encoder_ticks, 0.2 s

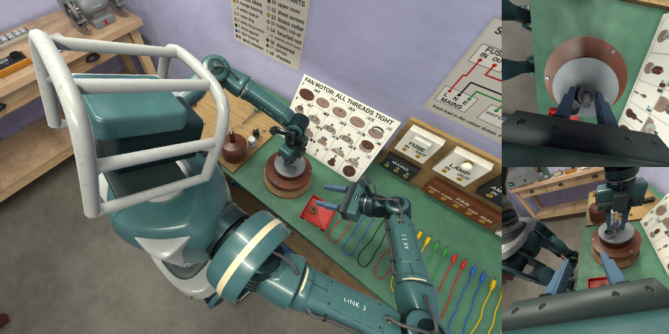R joints 73 75 -90 101 -34 69 -96, 374 -230 211, -17 85 -50, 98 20 0, 55. L joints 98 1 -117 80 -76 66 160, 451 -44 137, 0 0 -100, 100 -7 0, 35. Torso joints 452. Base. Camera -10 -288 928, 36 37 -85, 67 -74 -3
2876,2900,1023,3202,1656,2830,958,55,3168,2059,720,2961,1185,2794,3873,35,452,0,0,2048

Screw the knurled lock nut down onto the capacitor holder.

2876,2900,1023,3202,1657,2830,958,55,3169,2057,718,2961,1184,2793,3885,35,452,0,0,2048
